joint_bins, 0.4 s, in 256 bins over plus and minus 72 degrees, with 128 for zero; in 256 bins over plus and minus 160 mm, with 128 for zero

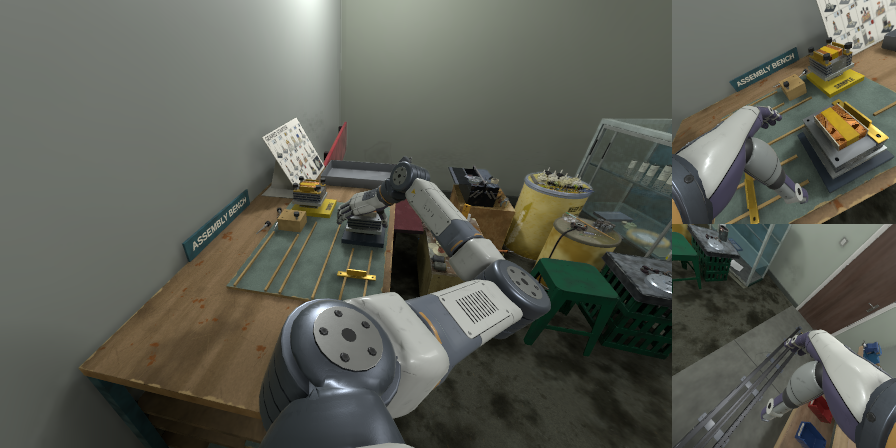R joints 96 15 -73 83 -120 94 -117, 625 1 271, 0 0 -100, 100 0 0, 96, tips 15 -12 123, 21 106 124, 4 106 125, -13 107 122, -28 104 102. L joints 71 22 79 86 -94 -69 60, 228 789 127, 6 30 -95, 92 -39 -7, 96, tips 15 18 120, 21 -112 121, 4 -112 122, -12 -113 118, -28 -110 98. Torso joints 667. Base. Head 83 31. Camera 61 89 552, 10 85 -52, 99 -12 0

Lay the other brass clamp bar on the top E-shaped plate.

128 128 128 128 128 128 128 255 128 128 128 128 128 128 128 128 128 128 128 128 128 128 128 123 110 136 155 132 130 119 255 128 128 128 128 128 128 128 128 128 128 128 128 128 128 128 128 128 128 128 128 128
